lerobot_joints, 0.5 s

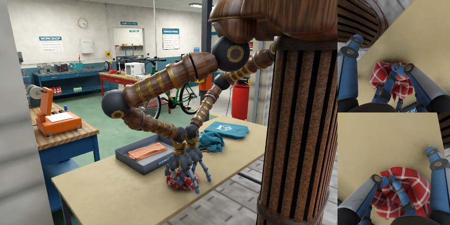R joints 17 65 -130 97 54 -58 -3, 447 16 18, 0 0 -100, -23 97 0, 0, tips 0 -9 178, 117 0 176, 0 8 178, -118 0 176. L joints 46 71 -141 118 43 -58 3, 392 169 63, 0 -3 -100, 2 100 -3, 0, tips 0 5 178, 116 0 177, -10 -4 181, -115 0 177. Torso joints 575. Base. Camera -340 954 789, 69 -66 -29, -70 -71 -3
{"right_j1.pos": 16.8, "right_j2.pos": 65.1, "right_j3.pos": -130.0, "right_j4.pos": 97.1, "right_j5.pos": 54.5, "right_j6.pos": -58.3, "right_j7.pos": -3.1, "right_grip.pos": 0, "right_thumb_x.pos": 0.0, "right_thumb_y.pos": -9.2, "right_thumb_z.pos": 178.2, "right_index_x.pos": 117.3, "right_index_y.pos": 0.0, "right_index_z.pos": 176.3, "right_middle_x.pos": -0.3, "right_middle_y.pos": 8.4, "right_middle_z.pos": 178.5, "right_ring_x.pos": -118.1, "right_ring_y.pos": 0.0, "right_ring_z.pos": 175.6, "left_j1.pos": 46.4, "left_j2.pos": 71.2, "left_j3.pos": -140.9, "left_j4.pos": 118.1, "left_j5.pos": 43.2, "left_j6.pos": -58.5, "left_j7.pos": 2.6, "left_grip.pos": 0, "left_thumb_x.pos": 0.0, "left_thumb_y.pos": 5.5, "left_thumb_z.pos": 177.9, "left_index_x.pos": 115.6, "left_index_y.pos": 0.1, "left_index_z.pos": 177.3, "left_middle_x.pos": -10.4, "left_middle_y.pos": -4.5, "left_middle_z.pos": 180.9, "left_ring_x.pos": -115.0, "left_ring_y.pos": 0.0, "left_ring_z.pos": 176.7, "t1.pos": 574.6, "forward.pos": 0.0, "left.pos": 0.0, "turn_left.pos": 0.0}

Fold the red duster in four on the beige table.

{"right_j1.pos": 18.2, "right_j2.pos": 65.7, "right_j3.pos": -129.4, "right_j4.pos": 99.9, "right_j5.pos": 54.1, "right_j6.pos": -60.1, "right_j7.pos": -0.3, "right_grip.pos": 0, "right_thumb_x.pos": 0.0, "right_thumb_y.pos": 19.4, "right_thumb_z.pos": 156.6, "right_index_x.pos": 116.2, "right_index_y.pos": 0.0, "right_index_z.pos": 177.1, "right_middle_x.pos": -0.2, "right_middle_y.pos": -32.5, "right_middle_z.pos": 143.7, "right_ring_x.pos": -115.6, "right_ring_y.pos": 0.0, "right_ring_z.pos": 176.8, "left_j1.pos": 46.3, "left_j2.pos": 71.6, "left_j3.pos": -140.5, "left_j4.pos": 118.7, "left_j5.pos": 43.7, "left_j6.pos": -58.8, "left_j7.pos": 2.6, "left_grip.pos": 0, "left_thumb_x.pos": 0.0, "left_thumb_y.pos": -22.8, "left_thumb_z.pos": 156.4, "left_index_x.pos": 115.5, "left_index_y.pos": 0.1, "left_index_z.pos": 177.3, "left_middle_x.pos": -0.1, "left_middle_y.pos": 42.4, "left_middle_z.pos": 142.8, "left_ring_x.pos": -115.0, "left_ring_y.pos": 0.0, "left_ring_z.pos": 176.7, "t1.pos": 574.4, "forward.pos": 0.0, "left.pos": 0.0, "turn_left.pos": 0.0}
